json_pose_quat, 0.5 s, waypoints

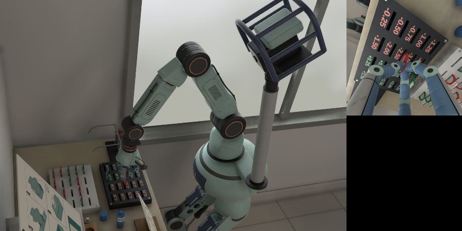R 402 30 86, 6 2 -100, 100 0 6, 0, tips 0 -8 146, 5 5 144, -5 4 145. Base. Camera 751 1260 1383, -31 -74 -60, -95 30 12
{"arm": {"position": [0.402, 0.030, 0.086], "rotation": [0.015, 0.707, 0.706, 0.026], "gripper": 0.000, "thumb": [0.000, -0.008, 0.146], "index": [0.005, 0.005, 0.144], "middle": [-0.005, 0.004, 0.145]}, "base": [0.000, 0.000, 0.000]}

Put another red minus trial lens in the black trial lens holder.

{"arm": {"position": [0.403, 0.029, 0.061], "rotation": [0.018, 0.704, 0.710, 0.023], "gripper": 0.031, "thumb": [0.000, 0.018, 0.127], "index": [-0.022, -0.013, 0.118], "middle": [0.023, -0.014, 0.118]}}
